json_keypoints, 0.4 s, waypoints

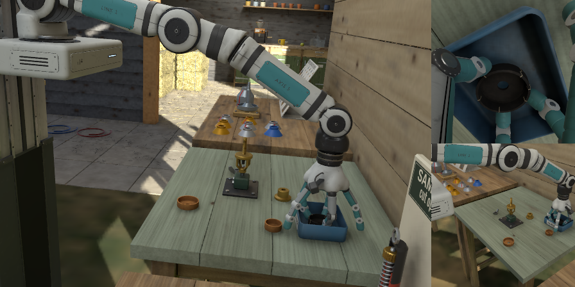R 780 -30 23, 0 0 -100, -26 96 0, 52, tips 0 -33 147, 89 -29 145, 20 27 146, -20 28 146, -89 -29 145. Base. Camera 669 -966 483, -16 94 -30, 98 19 6
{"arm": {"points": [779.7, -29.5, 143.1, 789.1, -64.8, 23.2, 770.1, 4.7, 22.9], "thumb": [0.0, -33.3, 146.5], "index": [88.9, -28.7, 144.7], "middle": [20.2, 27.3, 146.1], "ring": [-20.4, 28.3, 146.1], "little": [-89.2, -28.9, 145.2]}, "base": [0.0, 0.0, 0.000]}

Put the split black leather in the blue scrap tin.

{"arm": {"points": [778.8, -29.7, 161.6, 788.6, -66.7, 41.7, 768.7, 6.2, 41.4], "thumb": [0.0, -35.8, 146.5], "index": [90.0, -29.2, 144.2], "middle": [21.3, 29.1, 146.4], "ring": [-21.4, 29.8, 146.2], "little": [-89.7, -29.3, 144.8]}, "base": [0.1, 0.1, 0.000]}
